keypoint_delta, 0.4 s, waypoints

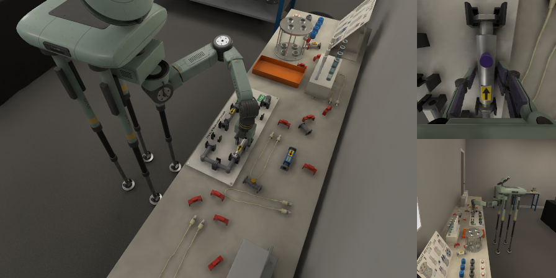R 157 1044 732, 0 100 0, 88 0 -48, 45. Base. Camera 1080, 0 81 59, 100 1 0

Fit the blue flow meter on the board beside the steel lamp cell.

R500492500496499502504499498
